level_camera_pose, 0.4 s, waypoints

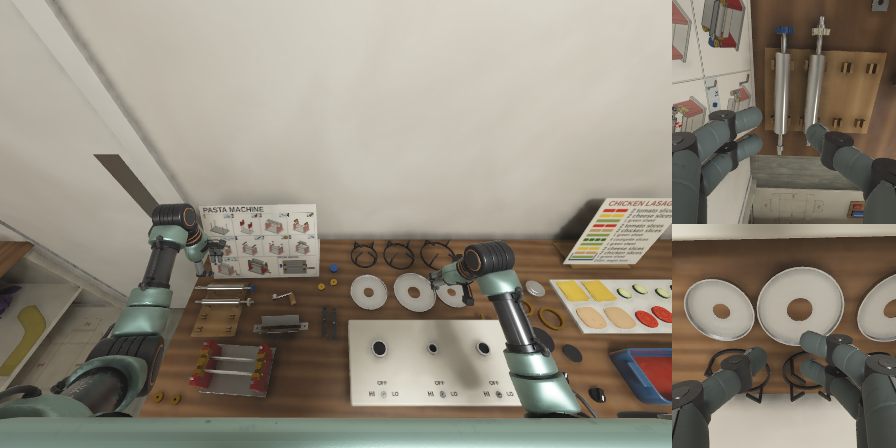R 330 651 324, 0 97 23, -100 1 -3, 24, tips 0 -21 146, 12 20 147, -12 20 147. L -400 655 386, 0 100 0, -1 0 -100, 33, tips 0 26 145, 12 -24 147, -12 -24 147. Base. Head 0 49. Camera 843, 0 76 65, 100 0 0
R582663331500597523400501497024t500500500i500500500m500500500 L400664346500600500499500400033t500500500i500500500m500500500 B500500500 E500500

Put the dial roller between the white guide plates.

R583663331500597523400501497023 L395699347500600500500500400033
